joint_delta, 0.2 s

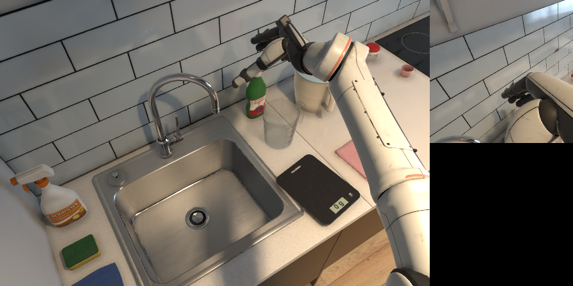R joints 71 -1 91 19 41 18, 401 -578 1331, 77 -9 -64, -12 -99 0, 136, tips 21 -16 175, 30 149 177, 6 149 178, -18 150 173, -40 147 146. Torso joints 500. Camera 274 122 1895, 20 -59 -78, -97 -25 -6

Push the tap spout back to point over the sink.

R500500496498503502500t500500500i500500500m500500500r500500500l500500500 T474
